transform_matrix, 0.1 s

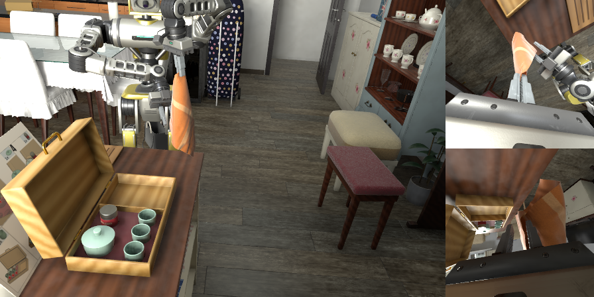R 479 124 191, 70 26 -66, -35 94 0, 27. L 507 168 393, -8 12 -99, -79 -61 -1, 3. Base. Camera 1645 204 726, -87 10 -48, 8 100 6
right matrix: -0.618 -0.353 0.702 0.479 -0.236 0.935 0.263 0.124 -0.750 -0.004 -0.661 0.191; gripper: 0.027
left matrix: 0.604 -0.792 -0.084 0.507 -0.783 -0.610 0.120 0.168 -0.146 -0.006 -0.989 0.393; gripper: 0.003
base: 0.000 0.000 0.000

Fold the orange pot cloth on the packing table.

right matrix: -0.617 -0.353 0.703 0.479 -0.236 0.936 0.262 0.123 -0.750 -0.004 -0.661 0.191; gripper: 0.024
left matrix: 0.605 -0.792 -0.085 0.507 -0.783 -0.610 0.119 0.168 -0.146 -0.006 -0.989 0.393; gripper: 0.006
